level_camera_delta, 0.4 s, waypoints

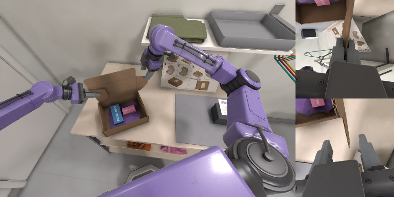R -11 403 457, -29 94 18, -33 -27 90, 50. L -271 489 387, 74 55 39, -28 -27 92, 8. Base. Head -20 54. Camera 1470, 0 81 59, 100 0 0

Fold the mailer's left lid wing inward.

R494553513500500500500 L501501499501500499492 B500500500 E499500
